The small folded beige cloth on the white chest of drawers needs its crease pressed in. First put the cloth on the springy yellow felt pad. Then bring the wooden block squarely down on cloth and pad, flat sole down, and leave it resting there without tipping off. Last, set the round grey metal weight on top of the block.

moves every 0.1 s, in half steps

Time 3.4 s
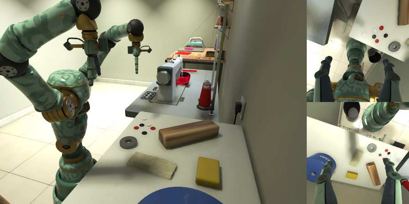C523 R460534372500600500494500600083t500451596i500549597e405522372 L481548455500600500506500400083t500550596i500451597e440521501

R496498502 L496498502
R498498501
R501500497498502496500
R504504491495506491500
R508506485492510486500
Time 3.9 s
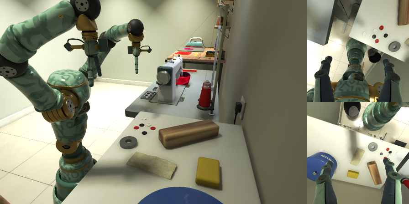C523 R461535371503600498496502600083t500450596i500549597e405523372 L481548455500600500506500400083t500550596i500451597e440521501

R513508477490514482500
R519508467486516478500
R524508460482518471500
R525508454481520465500
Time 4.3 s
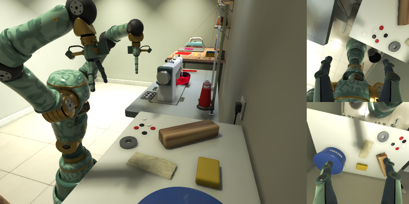C523 R466537364518598488508511599083t500450596i500549597e402525370 L481548455500600500506500400083t500550596i500451597e440521501

R529504448478520460500
R533500443476518456500
R537496443475514450500
R539490447472510445500
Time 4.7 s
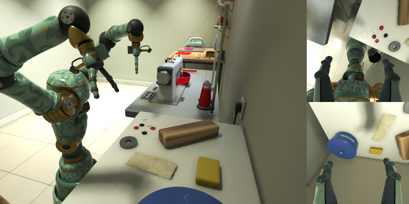C523 R474537351545583468527522594083t500450596i500549597e397529365 L481548455500600500506500400083t500550596i500451597e440521501

R539480454470504441500e476526481
R540472465471496438500e476528481
R539464476469488435500e480536477
R535460485465482435500e483542473
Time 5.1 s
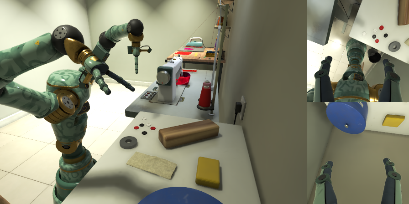C523 R483531342576547455536527589083t500450596i500549597e392536360 L481548456500600500506500400083t500550596i500451597e440521501

R525458491459478441500e485546472
R513458495453476448500e488546474
R506466499448476458500e492546477
R504474507442478465500e497546477
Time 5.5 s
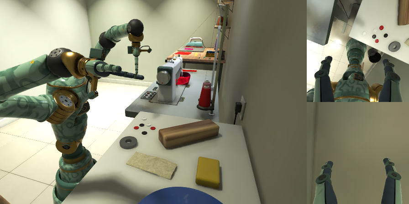C523 R488523341593499462534543584083t500450596i500549597e389546355 L481548455500600500506500400083t500550596i500451597e440521501

R504484520441476471500e501546477
R505498538437472477500e504548478
R505512556434468483500e507548480
R508526569433464489500e513546482
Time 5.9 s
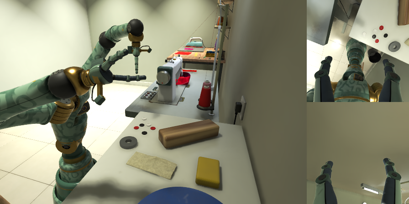C523 R489522348595471490528571564083t500450596i500549597e389556351 L481548455500600500506500400083t500550596i500451597e440521501

R509542579431462494500
R506558586431462499500
R505574588429462504500e522542486
R505586584428464510500e527538487
